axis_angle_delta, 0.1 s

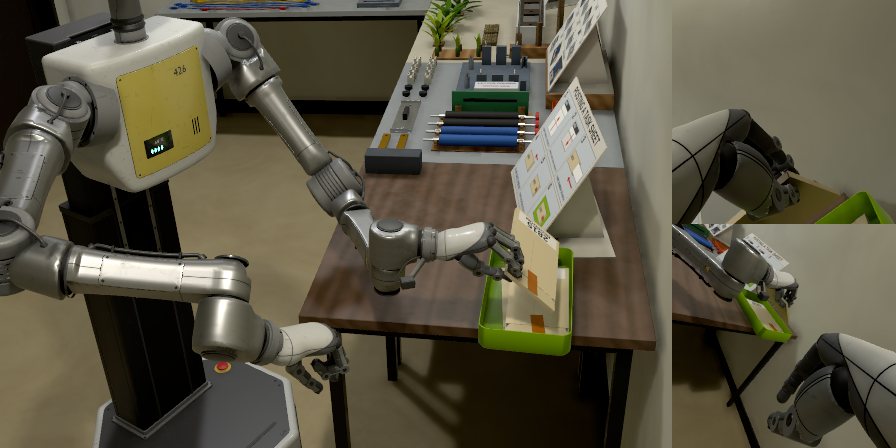R 699 -264 147, 10 22 -97, 41 88 24, 5, tips 16 36 135, 17 66 135, 7 47 80, -11 43 71. L 814 155 152, 61 44 -66, -62 -25 -74, 4, tips 16 -38 134, 25 -57 135, 6 -59 136, -11 -58 132. Base. Camera 1364 -1026 1000, -55 68 -49, 80 60 -7

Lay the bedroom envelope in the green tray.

right position: 0.0 0.0 0.0; gripper: 0.5; thumb: 0.0 -0.1 0.0; index: -0.1 0.0 0.0; middle: 0.0 0.0 -0.1; ring: 0.0 0.0 0.0
left position: 1.5 0.7 -2.1; rotation: 0.92 0.05 -0.39 0.1; gripper: 0.0; thumb: -0.1 -1.2 -0.4; index: -0.3 0.8 -0.4; middle: 0.0 0.1 0.0; ring: 0.0 0.3 -0.2
base: 0.0 0.0 0.0
